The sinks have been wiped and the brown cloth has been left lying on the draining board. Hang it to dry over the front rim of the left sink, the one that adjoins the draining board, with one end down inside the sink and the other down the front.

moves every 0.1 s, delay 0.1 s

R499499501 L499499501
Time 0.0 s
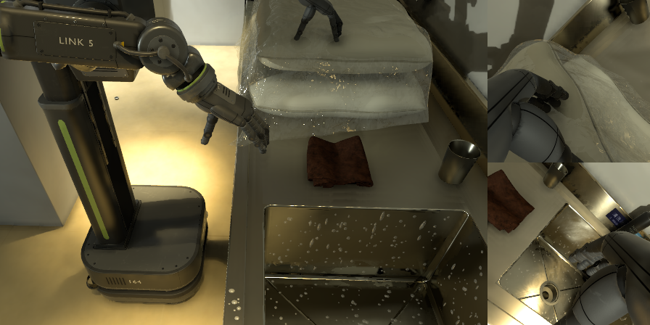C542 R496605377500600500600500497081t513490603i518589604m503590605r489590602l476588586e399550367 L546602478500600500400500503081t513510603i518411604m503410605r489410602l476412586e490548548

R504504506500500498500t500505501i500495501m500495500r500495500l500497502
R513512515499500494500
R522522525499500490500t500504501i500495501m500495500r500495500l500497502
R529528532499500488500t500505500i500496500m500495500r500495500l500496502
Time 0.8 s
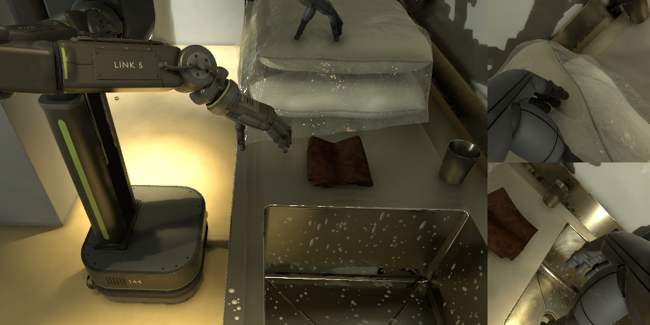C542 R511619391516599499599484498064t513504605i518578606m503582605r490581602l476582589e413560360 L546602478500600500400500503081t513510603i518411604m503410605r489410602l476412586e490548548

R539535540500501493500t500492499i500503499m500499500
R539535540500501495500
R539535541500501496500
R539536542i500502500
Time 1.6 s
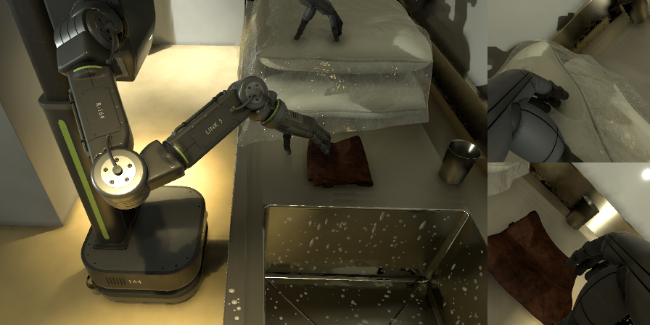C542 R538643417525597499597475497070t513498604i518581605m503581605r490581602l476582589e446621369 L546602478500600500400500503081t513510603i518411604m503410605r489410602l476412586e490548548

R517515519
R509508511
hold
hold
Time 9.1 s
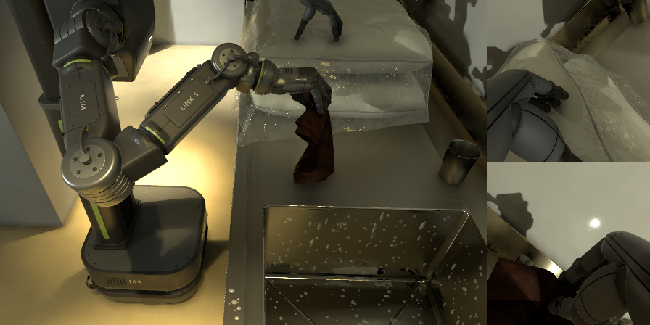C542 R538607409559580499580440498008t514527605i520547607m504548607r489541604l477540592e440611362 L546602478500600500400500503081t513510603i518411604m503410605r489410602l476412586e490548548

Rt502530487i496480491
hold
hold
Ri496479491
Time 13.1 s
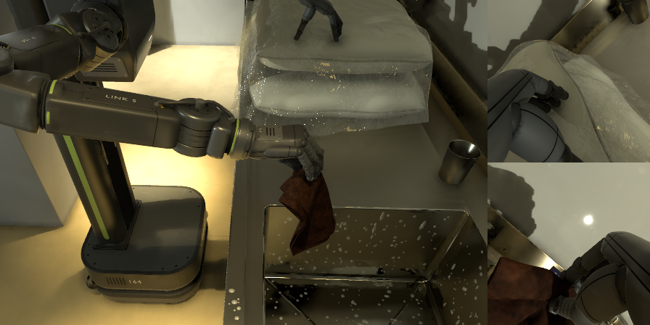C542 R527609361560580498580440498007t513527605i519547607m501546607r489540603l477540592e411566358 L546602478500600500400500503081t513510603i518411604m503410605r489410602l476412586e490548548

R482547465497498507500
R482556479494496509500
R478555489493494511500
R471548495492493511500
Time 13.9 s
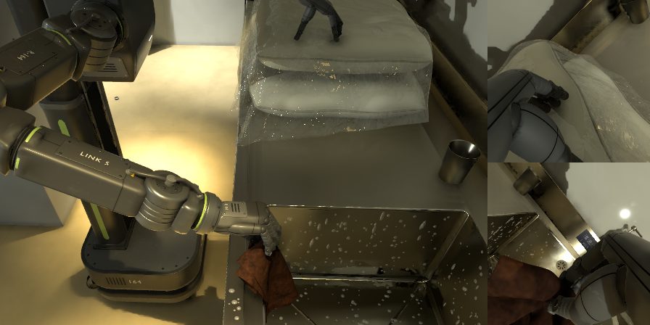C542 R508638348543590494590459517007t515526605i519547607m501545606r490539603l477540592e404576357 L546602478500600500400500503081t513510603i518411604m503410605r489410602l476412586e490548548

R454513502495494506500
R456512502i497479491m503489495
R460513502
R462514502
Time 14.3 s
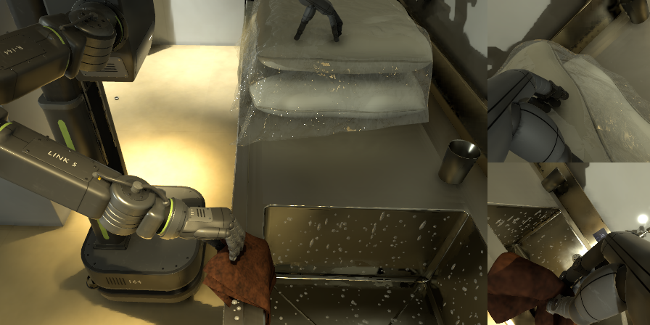C542 R493643348538592492591465524007t515526605i518547607m501544606r490539603l477540592e395573360 L546602478500600500400500503081t513510603i518411604m503410605r489410602l476412586e490548548

R469517502501499500500t501532486
R476520502
R484522502
R490523501
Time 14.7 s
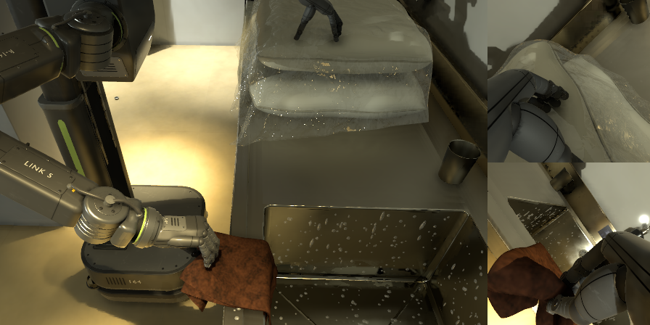C542 R483649349538592492590465525007t515526605i518547607m501544607r490539603l477540592e386577363 L546602478500600500400500503081t513510603i518411604m503410605r489410602l476412586e490548548

R494518501
hold
hold
hold
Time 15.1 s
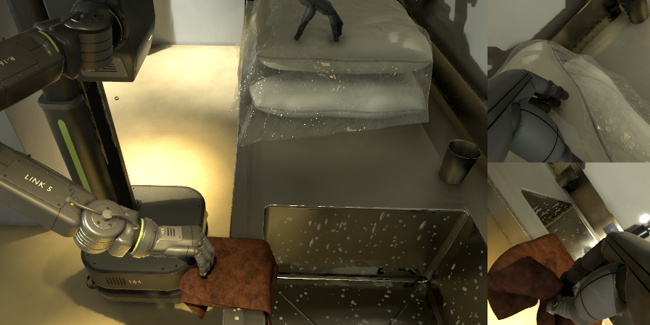C542 R481655349538592493590465525007t515526605i518547607m501544607r490539603l477540592e385581364 L546602478500600500400500503081t513510603i518411604m503410605r489410602l476412586e490548548

hold
R499499501
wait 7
Rt499521493i499490496m502499498r498508502l497507502
R498499501t498495500i500514501m501519501r498522503l495523502
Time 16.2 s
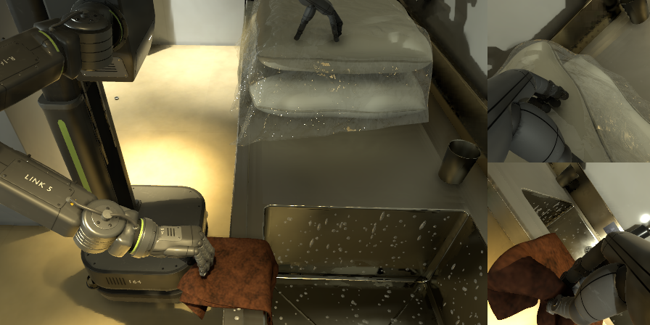C542 R481655349538592493590465525007t515526605i518547607m501544607r490539603l477540592e385581364 L546602478500600500400500503081t513510603i518411604m503410605r489410602l476412586e490548548

Rt497474500i500532499m501530500r499536501l499537498
Rt498468499m501533499r500535498
Rt499472498i500525497m501522498r501523497l503519496
Rt500488498i500511498m501512498r502512497l502510497
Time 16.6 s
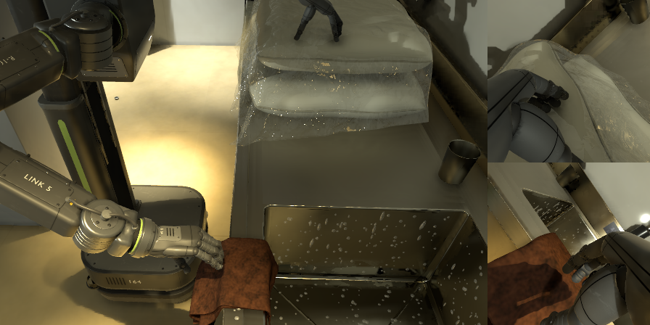C542 R481655349538592493590465525060t513503606i518575607m503575607r488575604l474575591e385581364 L546602478500600500400500503081t513510603i518411604m503410605r489410602l476412586e490548548

Ri500504499m501504499l502505498
hold
Rt500501500
hold
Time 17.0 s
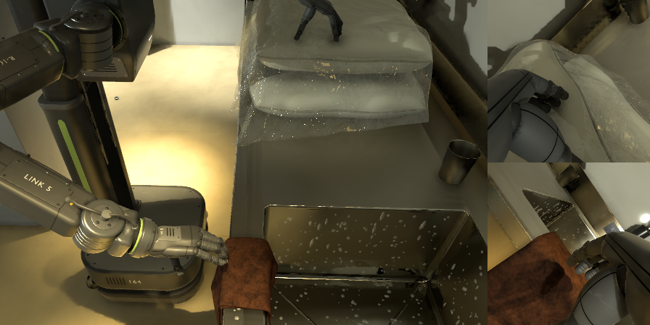C542 R481655349538592493590465525074t513496604i518582605m504582605r490583602l476582589e385581364 L546602478500600500400500503081t513510603i518411604m503410605r489410602l476412586e490548548

R498499501e497503501
R496498501
R495498501
R495498501
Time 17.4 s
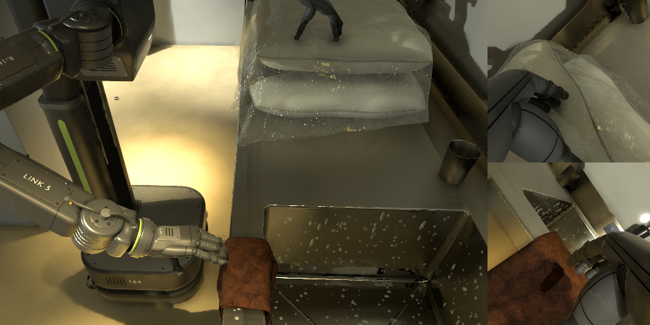C542 R480655349538592493590465525073t513497604i518582605m504582605r490583602l477582589e384582364 L546602478500600500400500503081t513510603i518411604m503410605r489410602l476412586e491548548

R495498501
hold
hold
R498499501
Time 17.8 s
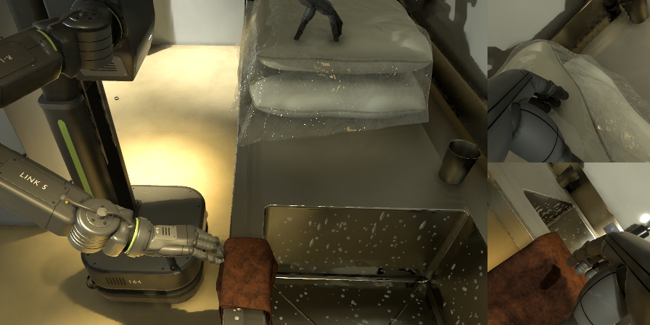C542 R479655349538592493590465525073t513497604i518582605m504582605r490583602l477582589e383582365 L546602478500600500400500503081t513510603i518411604m503410605r489410602l476412586e491548548

hold
hold
hold
hold
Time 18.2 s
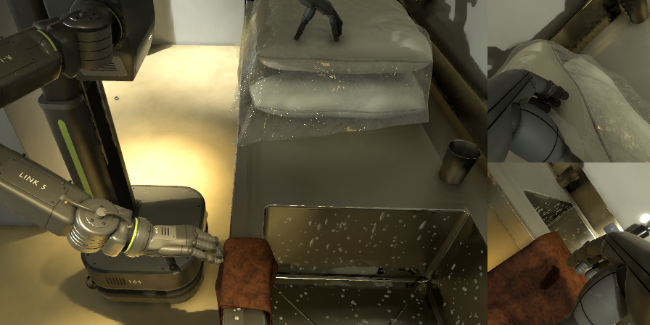C542 R479655349538592493590465525073t513497604i518582605m504582605r490583602l477582589e383582365 L546602478500600500400500503081t513510603i518411604m503410605r489410602l476412586e491548548

hold
hold
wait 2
R501500499503503501500
R503501498506506502500
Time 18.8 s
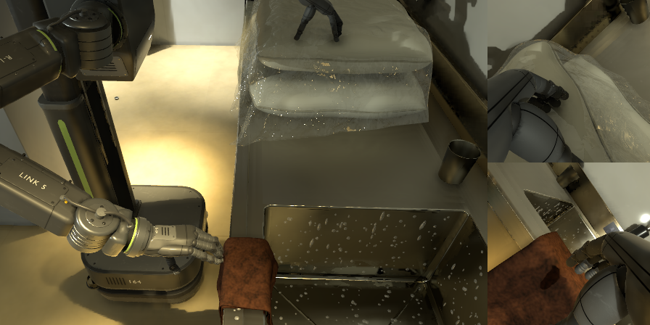C542 R479655349538592493590465525073t513497604i518582605m504582605r490583602l477582589e383582365 L546602478500600500400500503081t513510603i518411604m503410605r489410602l476412586e491548548

R504502497509509502500
R504503496509509501500
R505504495509508501500
R506506495507507501500
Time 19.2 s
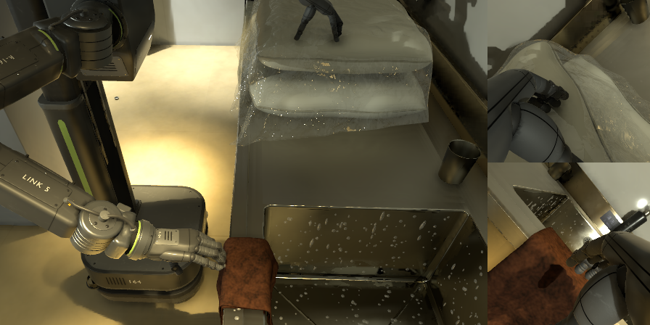C542 R480656348535594498593465514073t513497604i518582605m504582605r490583602l477582589e385581364 L546602478500600500400500503081t513510603i518411604m503410605r489410602l476412586e491548548

R506508496
R506509498502503500500
R509506500
R512502500
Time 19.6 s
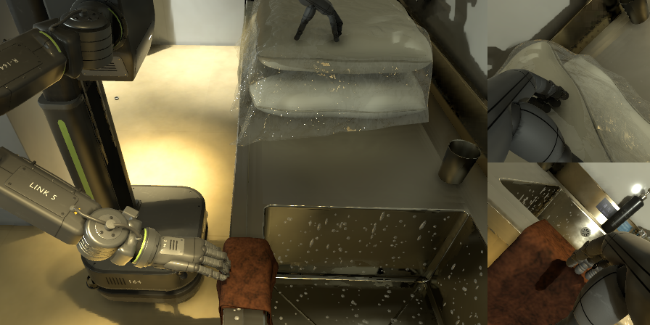C542 R482658347534594502594465506073t513497604i518582605m504582605r490583602l477582589e388583362 L546602478500600500400500503081t513510603i518411604m503410605r489410602l476412586e491548548

R515500501
R516499501m499500500
R516501500
R516502500
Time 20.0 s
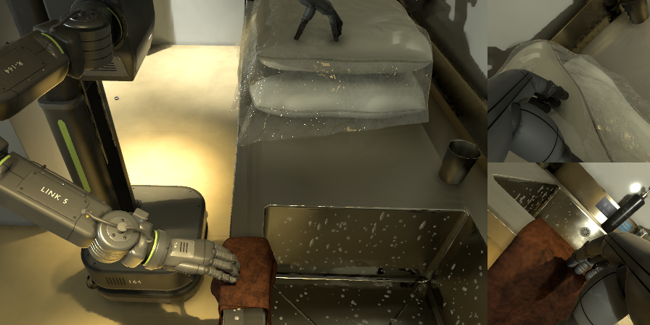C542 R487659346535594502594465505072t513497604i518582605m504582605r490583602l477582589e392584361 L546602478500600500400500503081t513510603i518411604m503410605r489410602l476412586e491548548

R516503500
R515502500
R511502500
Rm500499500
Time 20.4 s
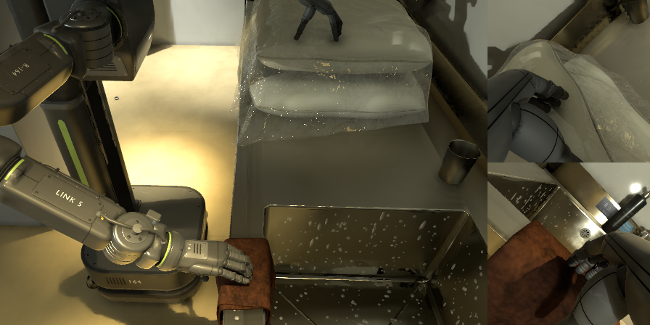C542 R493660346535594502594465505073t513497604i518582605m503583605r490583602l477582589e397586359 L546602478500600500400500503081t513510603i518411604m503410605r489410602l476412586e491548548

Ri500499501
hold
Rm500499500
hold
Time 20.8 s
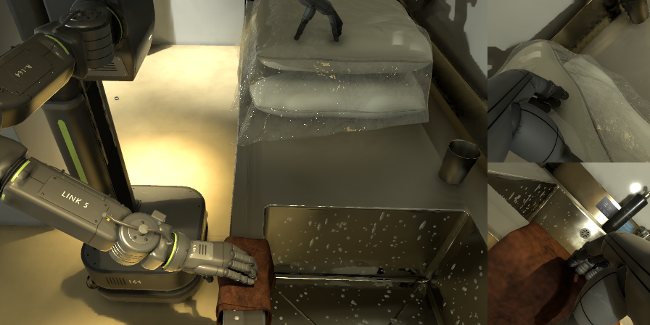C542 R494660346535594502594465505073t513497604i518582606m503582605r490583602l477582589e398586358 L546602478500600500400500503081t513510603i518411604m503410605r489410602l476412586e491548548

hold
hold
Ri500499500
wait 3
Rm501498500
R499497501
R499488501
R496479501i500498499
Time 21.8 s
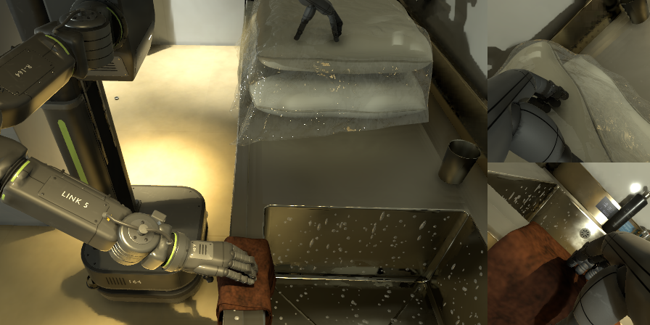C542 R494660346535594502594465505073t513497604i517582606m504582605r490583602l477582589e398586358 L546602478500600500400500503081t513510603i518411604m503410605r489410602l476412586e491548548

R490474502i500500499m500500501
R483475503i500501500m499501500
R477481504
R473487504
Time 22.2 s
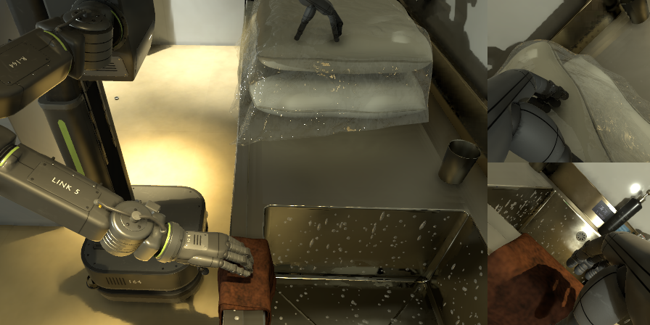C542 R492653346535594502594465505072t513497604i517581605m504581606r490583602l477582589e395579360 L546602478500600500400500503081t513510603i518411604m503410605r489410602l476412586e491548548

R470491503
R469493503
R469493504
R469493504e477494514
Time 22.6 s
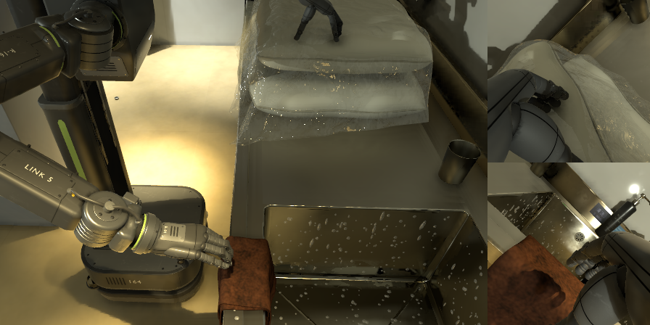C542 R482649347535594501594465505072t513497604i517582606m503581605r490583602l477582589e386576363 L546602478500600500400500503081t513510603i518411604m503410605r489410602l476412586e491548548

R469493504e477494515
R470493504e477494516
R470493504e478495516
R470493504
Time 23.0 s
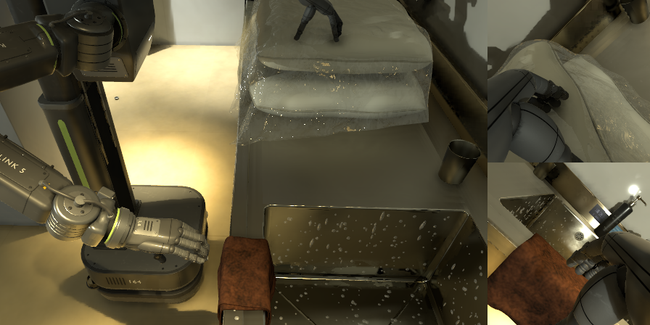C542 R472647348535594501594465505072t513497604i517582606m503581605r490583602l477582589e378574369 L546602478500600500400500503081t513510603i518411604m503410605r489410602l476412586e490548548

R469493504
R472493504
R481495503
hold
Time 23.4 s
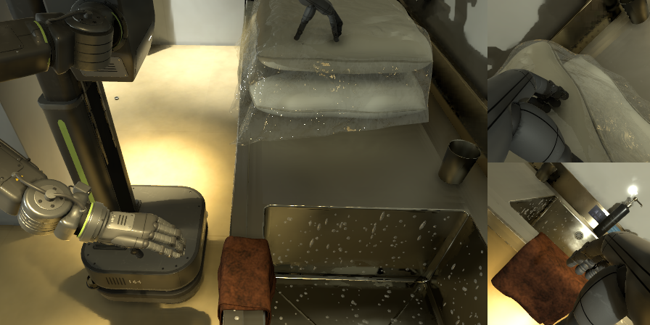C542 R462645349535594501594465505072t513497604i517582606m503581605r490583602l477582589e370571375 L546602478500600500400500503081t513510603i518411604m503410605r489410602l476412586e490548548

hold
hold
hold
hold
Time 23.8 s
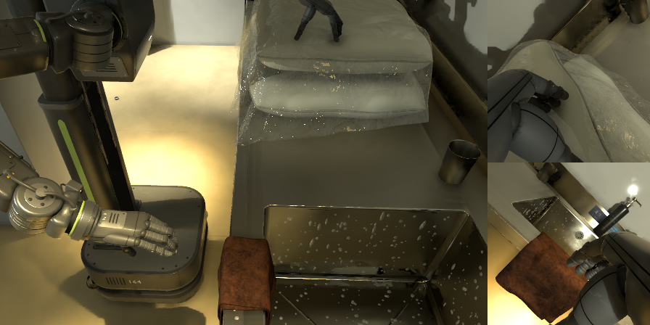C542 R459644350535594502594465505072t513497604i517582606m503582605r490583602l477582589e369571376 L546602478500600500400500503081t513510603i518411604m503410605r489410602l476412586e491548548

hold
hold
hold
hold
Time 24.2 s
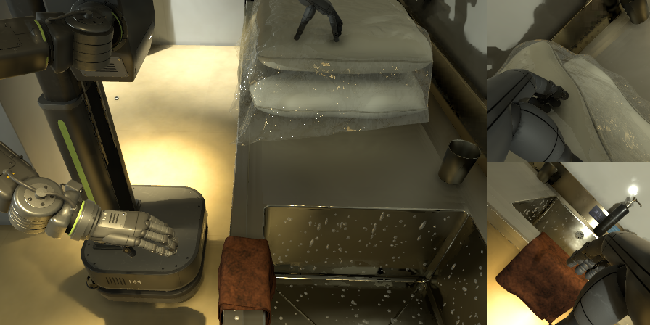C542 R459644350535594502594465505072t513497604i517582606m503582605r490583602l477582589e369571376 L546602478500600500400500503081t513510603i518411604m503410605r489410602l476412586e490548548

hold
hold
hold
hold
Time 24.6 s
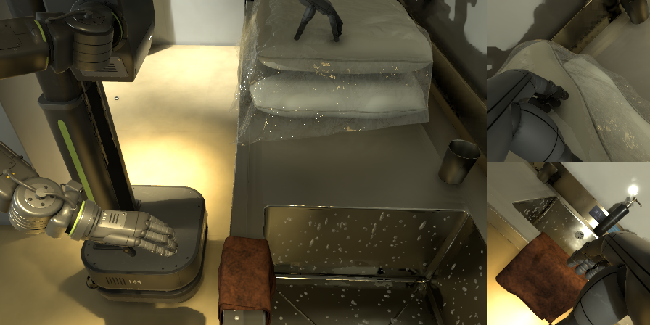C542 R459644350535594502594465505072t513497604i517582606m503582605r490583602l477582589e369571376 L546602478500600500400500503081t513510603i518411604m503410605r489410602l476412586e490548548

done
